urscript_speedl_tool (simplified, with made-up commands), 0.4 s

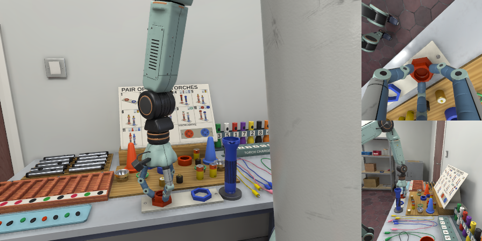R -64 316 559, 0 100 0, -50 0 87, 34, tips 0 -25 146, 22 12 145, -22 13 146. Base. Camera 351, -1 19 98, 100 3 0

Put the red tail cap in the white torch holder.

speedl(in_tool([0.000, 0.000, 0.000, 0.00, 0.00, 0.00]), a=5)
rq_move(179)
set_thumb([0.000, -0.048, 0.016])
set_index([0.051, 0.033, 0.023])
set_middle([-0.059, 0.033, 0.026])
set_base([0.000, 0.000, 0.000])
